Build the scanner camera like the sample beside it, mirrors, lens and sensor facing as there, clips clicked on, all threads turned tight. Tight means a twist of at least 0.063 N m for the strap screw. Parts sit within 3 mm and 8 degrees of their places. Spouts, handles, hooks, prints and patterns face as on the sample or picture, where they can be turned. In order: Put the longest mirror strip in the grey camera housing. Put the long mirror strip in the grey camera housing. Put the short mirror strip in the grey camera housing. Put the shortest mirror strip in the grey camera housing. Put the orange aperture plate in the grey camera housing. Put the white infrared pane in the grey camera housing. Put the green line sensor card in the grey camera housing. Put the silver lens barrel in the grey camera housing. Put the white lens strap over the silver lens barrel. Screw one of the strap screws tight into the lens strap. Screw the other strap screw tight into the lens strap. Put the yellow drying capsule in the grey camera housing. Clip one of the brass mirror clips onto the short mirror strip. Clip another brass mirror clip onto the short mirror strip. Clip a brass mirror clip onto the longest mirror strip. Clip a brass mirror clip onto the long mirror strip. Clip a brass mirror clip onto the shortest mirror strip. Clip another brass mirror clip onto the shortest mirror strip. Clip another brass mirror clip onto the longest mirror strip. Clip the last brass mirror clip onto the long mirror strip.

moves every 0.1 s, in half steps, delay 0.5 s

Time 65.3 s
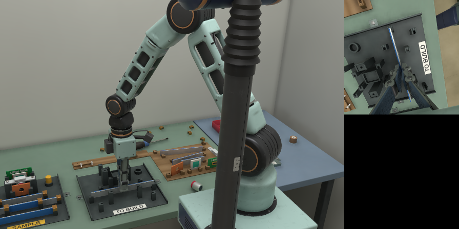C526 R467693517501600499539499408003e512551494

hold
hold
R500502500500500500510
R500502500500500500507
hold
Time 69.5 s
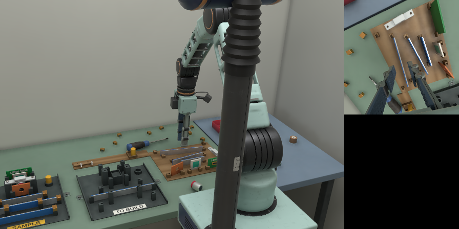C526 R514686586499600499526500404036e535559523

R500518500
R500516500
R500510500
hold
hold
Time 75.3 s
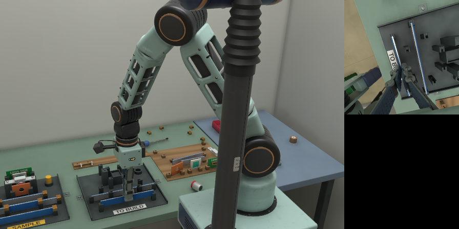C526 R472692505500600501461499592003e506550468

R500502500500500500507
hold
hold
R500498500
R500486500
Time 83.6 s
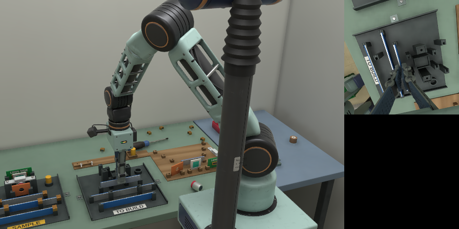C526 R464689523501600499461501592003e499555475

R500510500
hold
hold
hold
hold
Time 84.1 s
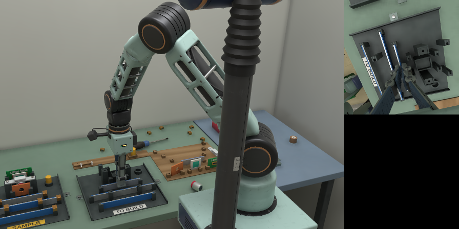C526 R464693523501600499461502592003e497557476

R500502500500500500510
R500502500500500500507
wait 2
R500492500
R500476500
R508458506500500500523
R525448518
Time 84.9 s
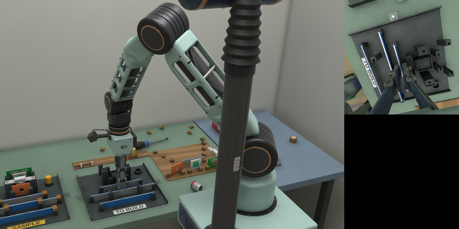C526 R464694523501600499461501592012e496557477

R551448536
R577460558
R595474574
R603486578
R605494577502500499500
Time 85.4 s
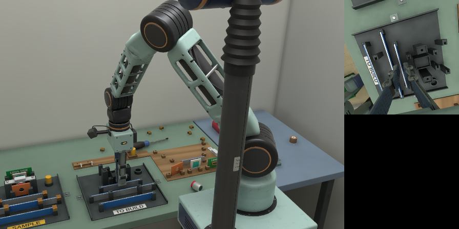C526 R465689524501600499461501592013e499555476

R605502577
R603508578
R602512576
R594516570
R581516560503500500500
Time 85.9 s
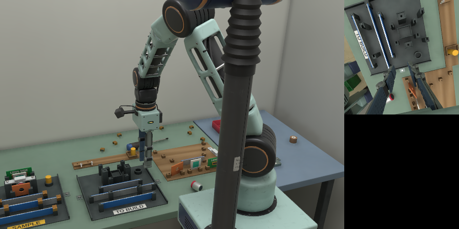C526 R486679540500600498461502592036e511548483

R562518547
R541518531
R521516516
R508508506
hold
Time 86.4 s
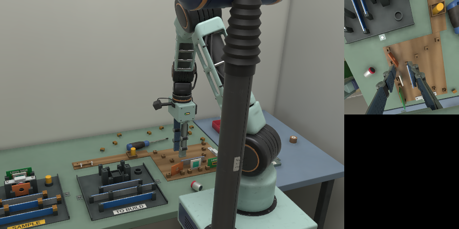C526 R514681560500600498461502592036e517550498

R500500500
hold
R500500500500500500474
hold
hold
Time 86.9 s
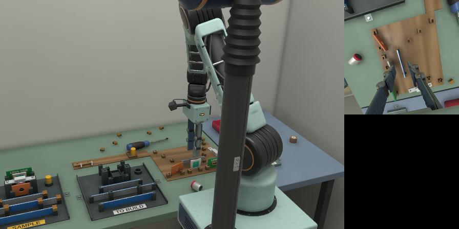C526 R524685568500600499461501592036e519553506

hold
hold
hold
R500504500
R497514497e487508503
R496524495e485512507
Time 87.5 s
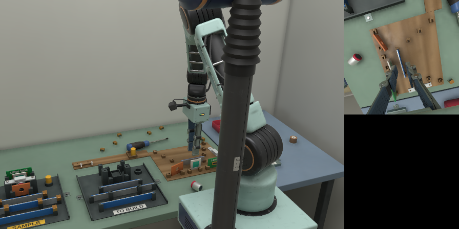C526 R524685568500600500461501592018e519553506

R496526498e490512510
R499524498e495512512
R500522500e495510512
R500518500e496508511
R500518500e496508511
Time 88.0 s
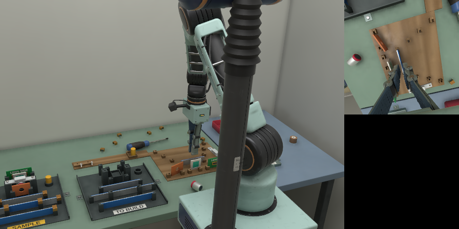C526 R524687567500600500461501592010e518554506

R499516498e498506510
Re501502504
hold
R500500500
R500500500500500500490
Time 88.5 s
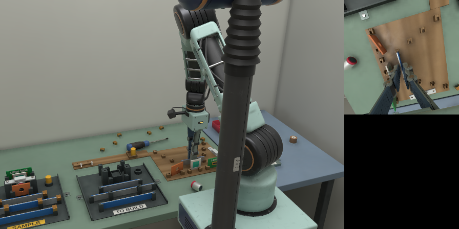C526 R523693567500600500461501592010e516557510

hold
hold
R500500500
hold
hold
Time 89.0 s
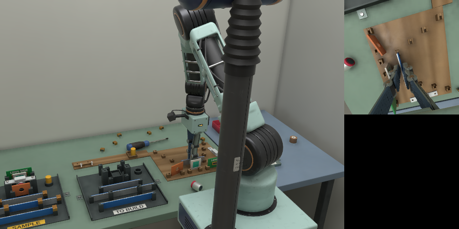C526 R523695567500600500461501592010e515558511

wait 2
R500482500
R500466500
R499456498500498500500
R495458494500492500500
R486462486500476500500
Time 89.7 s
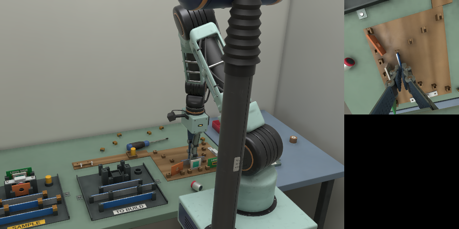C526 R523695567500600500461501592003e515558511

R476470474499458498500
R465476464499440498500
R459482456500428500500
R454484450500422500500
R452488449500420500500
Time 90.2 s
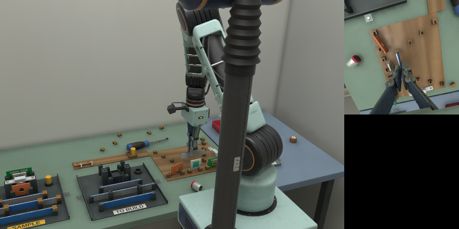C526 R523687566500600500459500591003e517554506

R452492451498420501500
R452494451497420500500
R452494451497420500500
R452496449498418501500
R454498450498422501500
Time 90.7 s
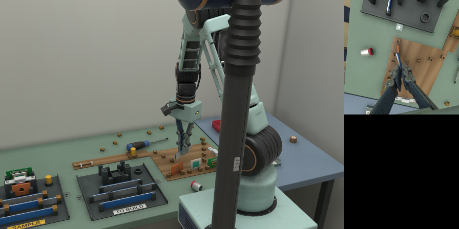C526 R513680556501600500416501554003e522547496

R454498450500422500500
R451500450500418500500
R454500450498420501500
R452502451498420501500
R452502451498420501500
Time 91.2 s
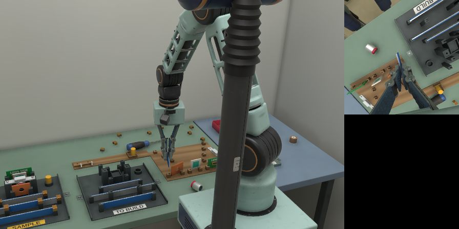C526 R500679543501600500402501479003e526544490

R454504450498420501500
R455506452500422500500
R457506455500426500500
R460506458498432501500
R466508466498444501500e483506496
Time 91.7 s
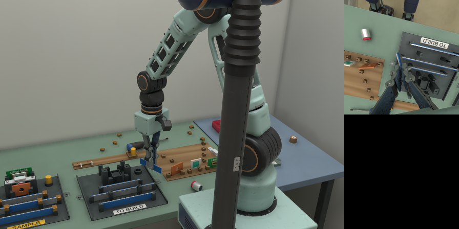C526 R487679529501600500444501417003e526543486

R474510472498454501500e483506496
R481510480500468500500e488504502
R488510489500480500500
R495506494
hold
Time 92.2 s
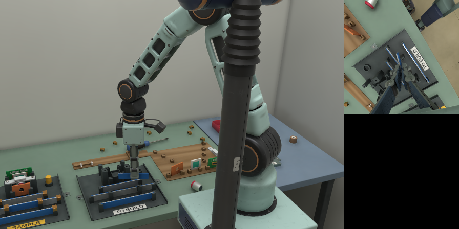C526 R475680516501600500512500401003e523544486

hold
hold
R498500501
R498504501501500502500
R498510501
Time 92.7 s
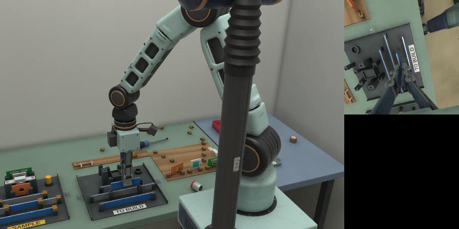C526 R470683511501600500539499408003e520545486

R500512500
R500512500
R500510500
R500510500
R500512500
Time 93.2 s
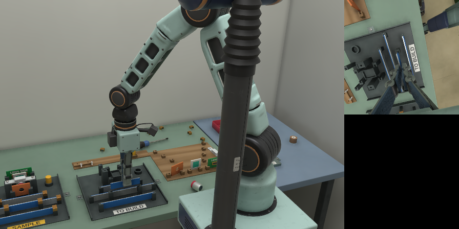C526 R470683511500600500539500408003e520545486

R500512500
R500510500
R500510500
R500512500
R500512500
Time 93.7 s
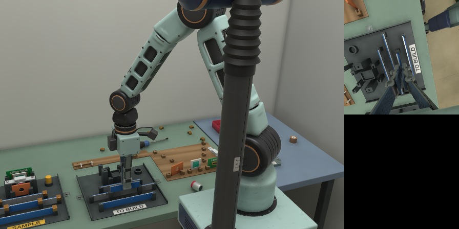C526 R470686511500600500539500408003e518546487

R500510500
hold
hold
hold
R500502500500500500510
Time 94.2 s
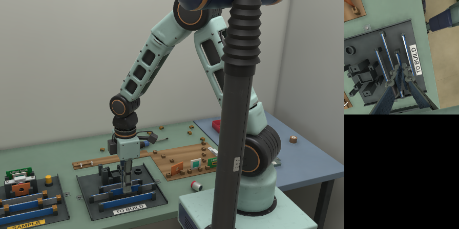C526 R470689511500600500539500408003e516548488

R500502500500500500507
hold
hold
R500498500
R500488500
R500472500500500500515
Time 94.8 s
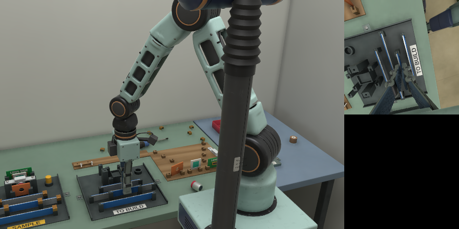C526 R470690511500600501539500408007e515548489

R509464511500498500500
R523464525500494500500
R548468549500488500500
R570474569500484500500
R584480583500482500500
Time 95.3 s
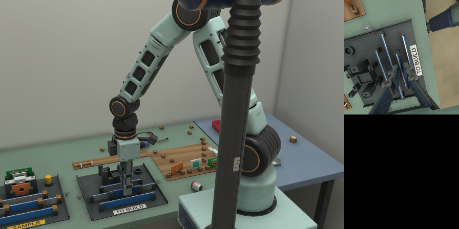C526 R470689511500600500539500408013e516548489

R588488588500480500500
R587494586500480497500
R584498586500480497500
R577504577502482499500
R564508561502486499500
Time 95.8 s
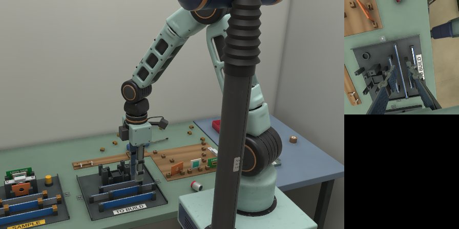C526 R480681521500600500546501411028e526543488

R543512542502490499500
R527514530502492499500
R516512516
hold
hold
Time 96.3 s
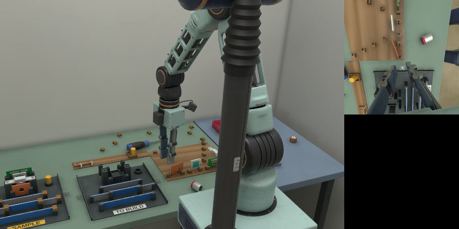C526 R503679544500600500561500421028e536543496

R497498500500500500500
R498500501
R500500500500500500488
R500508500
R499518498
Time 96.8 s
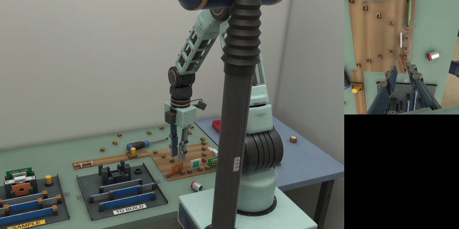C526 R510682551500600500566500425028e537545501

R499526498
R500526500
R500522500
R500516500e488506507
R500512500
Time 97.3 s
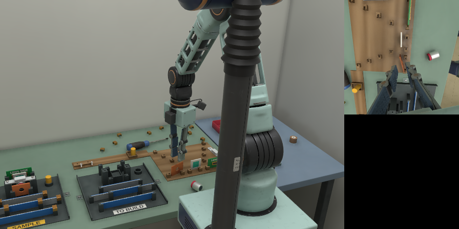C526 R510682551500600500566500425019e537545501

R500512500
R500514500
R500512500
R500508500
hold
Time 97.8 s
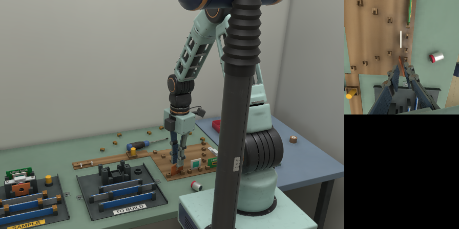C526 R510689551500600500566500425016e534548505

hold
R500500500500500500484
hold
hold
hold
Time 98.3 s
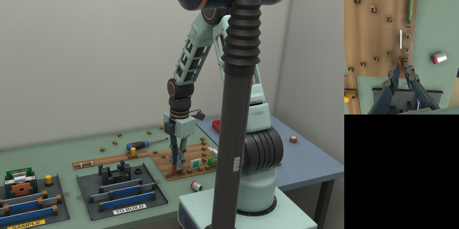C526 R510692551500600500566500425016e533549507

hold
hold
hold
hold
R500484500
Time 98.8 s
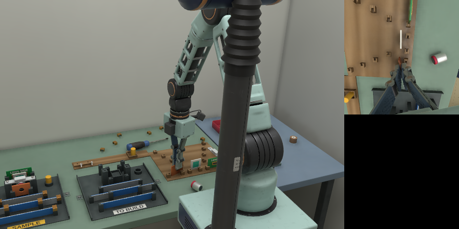C526 R510692551500600500566500425003e533549507

R496470498
R482464491500504500500
R462462482500508500500
R432462471500512500500
R409468459500516500500
R395476452499520498500
R392480451498520501500
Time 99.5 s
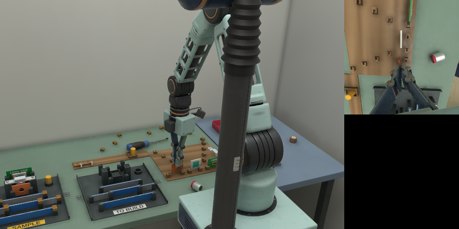C526 R509688551500600500566500425002e534548505

R394486450498520501500
R401492452498520501500
R413498460500516500500
R433504470501512502500
R454508479500510503500
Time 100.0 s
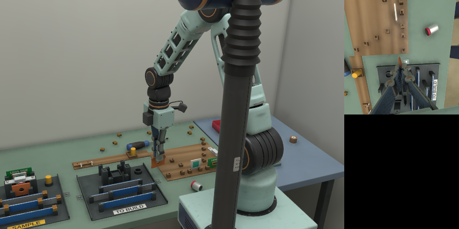C526 R490679542501600501556500417002e529545496

R474512488
R486508496
hold
hold
R503500500500502500500
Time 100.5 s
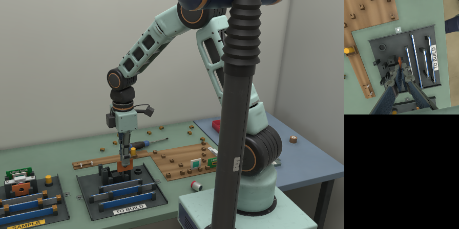C526 R465678531501600501541500409002e518548493

hold
R500500500
hold
R500504500
R500510500
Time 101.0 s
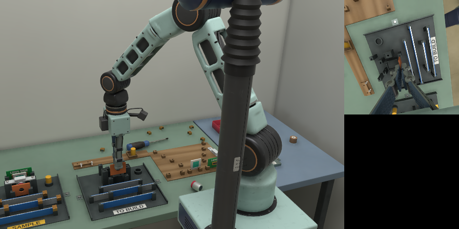C526 R462679529500600500539500408002e516549494

R500512500
R500512500
R500510500
R500510500
R500510500
R500512500
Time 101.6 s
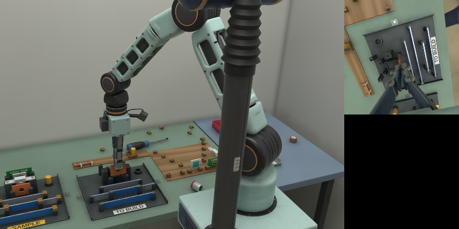C526 R462680529500600500539500408002e515550494

R500512500
R500512500
R500510500
R500510500501500502500e492502496
R500508500
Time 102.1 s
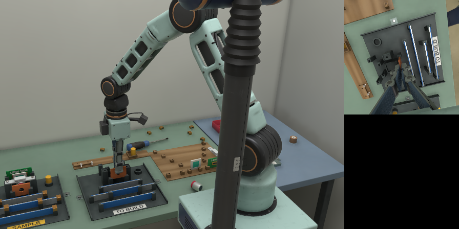C526 R462683529500600500539500408002e514551495

hold
hold
R500502500500500500510
R500502500500500500506
hold
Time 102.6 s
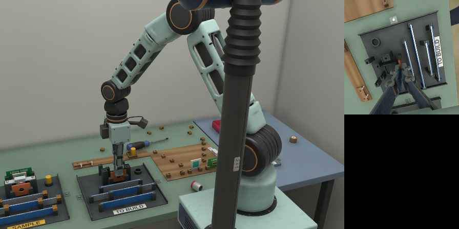C526 R462686529500600500539500408002e512552496

hold
R501490502
R501474502
R511462507500500500516
R530458514
